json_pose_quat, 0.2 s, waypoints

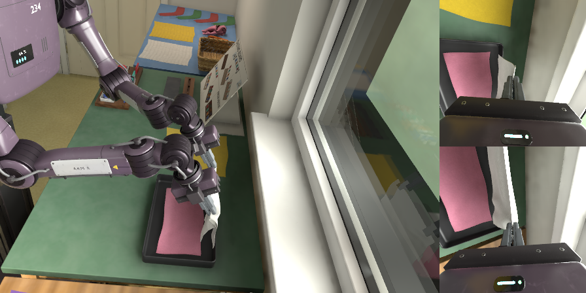R 661 -66 165, 49 14 -86, 83 23 51, 2. L 612 107 165, 49 13 -86, 83 23 51, 2. Base. Camera 737 -670 846, -11 78 -61, 95 26 16
{"right": {"position": [0.661, -0.066, 0.165], "rotation": [0.160, 0.583, 0.769, 0.210], "gripper": 0.002}, "left": {"position": [0.612, 0.107, 0.165], "rotation": [0.159, 0.585, 0.768, 0.208], "gripper": 0.002}, "base": [0.000, 0.000, 0.000]}

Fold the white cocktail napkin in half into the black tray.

{"right": {"position": [0.698, -0.057, 0.164], "rotation": [0.172, 0.579, 0.764, 0.226], "gripper": 0.000}, "left": {"position": [0.649, 0.117, 0.165], "rotation": [0.172, 0.581, 0.763, 0.224], "gripper": 0.000}}
